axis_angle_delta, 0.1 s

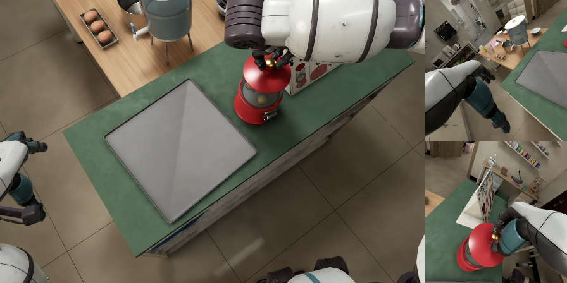R 723 125 256, 0 0 -100, 22 -97 0, 22, tips 22 37 153, 34 80 154, 8 80 154. L 493 697 325, 0 0 -100, -100 0 0, 119, tips 21 14 152, 30 -130 154, 6 -130 154. Camera 271 401 962, 34 -10 -93, -21 -98 3

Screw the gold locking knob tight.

right position: -0.1 -0.1 0.0; rotation: 0.00 0.00 1.00 20.5; gripper: 2.3; thumb: 0.0 0.0 0.0; index: 0.0 0.0 0.0; middle: 0.0 0.0 0.0
left position: 0.0 0.0 0.0
